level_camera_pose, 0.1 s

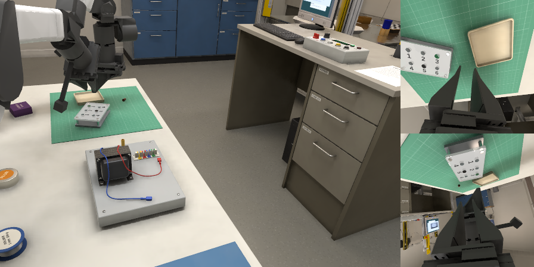R -276 332 777, 2 66 75, -100 0 2, 20. L -305 385 907, 1 100 -1, 0 1 100, 25. Camera 450, 4 50 86, 100 -8 0
R431583444502566575400500502020 L424596477501600499500501600025

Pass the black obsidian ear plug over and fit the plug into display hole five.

R431583444502567575400500502020 L424596477501600499499501600025
